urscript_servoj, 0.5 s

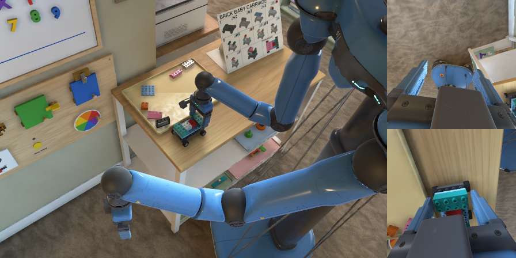R joints 32 -11 117 0 -106 118, 321 -362 75, 0 0 -100, -50 87 0, 76. L joints -11 40 75 0 -115 11, 635 111 231, 0 0 -100, 0 -100 0, 94. Torso joints 706. Base. Camera 568 489 1155, -16 -59 -79, -98 15 8
servoj([0.5530, -0.1959, 2.0453, 0.0068, -1.8477, 2.0650]) # right
rq_move(50) # right
servoj([-0.1871, 0.6965, 1.3060, -0.0001, -2.0025, 0.1869]) # left
rq_move(0) # left
set_torso([0.706])
set_base([0.000, 0.000, 0.0000])

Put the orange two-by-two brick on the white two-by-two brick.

servoj([0.5565, -0.0073, 1.9743, 0.0056, -1.9663, 2.2069]) # right
rq_move(134) # right
servoj([-0.1882, 0.6993, 1.2974, -0.0007, -1.9982, 0.1878]) # left
set_base([0.000, 0.000, 0.0003])
